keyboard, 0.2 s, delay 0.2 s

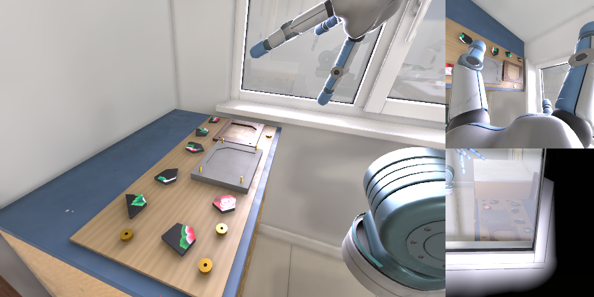R 132 10 422, -46 50 73, 76 -19 62, 160, tips 0 -93 158, 124 0 138, 0 93 158, -124 0 138. Base. Camera 393, 2 51 86, 100 -4 0

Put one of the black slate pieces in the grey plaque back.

> a48 f21 s4 i2 q7 l7
